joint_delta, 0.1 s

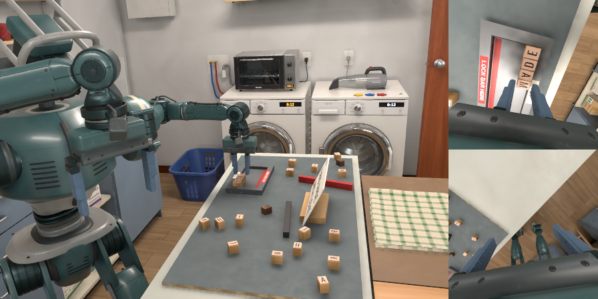R joints 126 13 -103 71 -56 98 -124, 479 -44 1174, 0 0 -100, 0 -100 0, 110. L joints 97 143 -96 118 83 -91 -82, 77 579 914, -1 1 -100, -83 -55 0, 31. Torso joints 376. Base. Camera 1075 -293 1456, -74 59 -33, 64 76 -7

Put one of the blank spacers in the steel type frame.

R500499500498500501499500 L493486526509518481541500 B500500500
